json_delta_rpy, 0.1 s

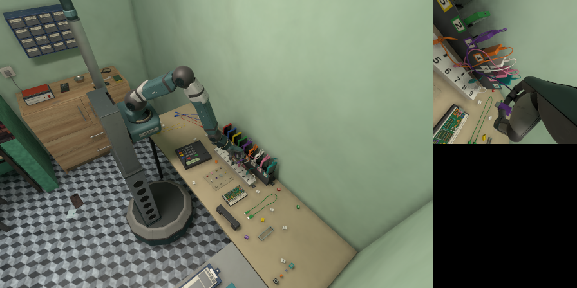R 420 -463 209, -14 -54 -83, 97 -24 -1, 4, tips 19 34 107, 18 60 108, 6 45 63. Base. Camera -174 -1052 1249, 41 55 -73, 82 -58 1

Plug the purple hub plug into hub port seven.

{"arm": {"position": {"x": 13.5, "y": 1.8, "z": -17.6}, "rotation": {"roll": -0.6, "pitch": 0.4, "yaw": 1.2}, "grip": 0.00}}
